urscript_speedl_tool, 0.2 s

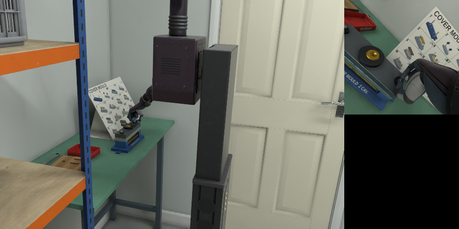R -181 571 1682, 1 100 0, -98 1 22, 2, tips 15 29 90, 15 50 91, 6 37 53, -8 34 48, -18 34 44. Base. Camera 663, 1 30 96, 100 -4 0

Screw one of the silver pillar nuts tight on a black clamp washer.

speedl(in_tool([0.005, 0.004, -0.001, 0.01, 0.00, 0.61]), a=5)
rq_move(255)
set_thumb([0.000, 0.000, 0.000])
set_index([0.000, 0.000, 0.000])
set_middle([0.000, 0.000, 0.000])
set_ring([-0.005, 0.004, -0.004])
set_little([-0.001, 0.004, -0.005])
set_base([0.000, 0.000, 0.00])
